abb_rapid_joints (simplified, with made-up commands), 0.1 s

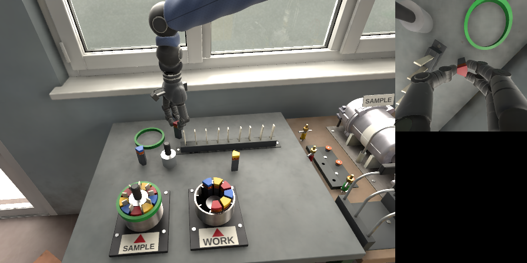R joints 83 22 -108 65 -68 2 132, 920 -174 74, 0 0 -100, 100 4 0, 16, tips 0 -19 176, 15 19 178, -15 19 177. Torso joints 845. Base. Camera 281 110 593, 67 -39 -63, -53 -85 -4
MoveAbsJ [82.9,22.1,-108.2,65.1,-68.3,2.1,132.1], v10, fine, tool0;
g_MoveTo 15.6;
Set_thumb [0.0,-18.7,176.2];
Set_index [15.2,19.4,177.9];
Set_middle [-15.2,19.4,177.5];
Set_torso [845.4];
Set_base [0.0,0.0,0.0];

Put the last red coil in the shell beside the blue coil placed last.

MoveAbsJ [84.1,22.6,-108.2,66.4,-69.0,2.5,132.8], v60, fine, tool0;
g_MoveTo 0.5;
Set_thumb [0.0,-4.4,170.3];
Set_index [15.2,8.9,174.1];
Set_middle [-15.2,9.4,174.0];
Set_torso [842.0];
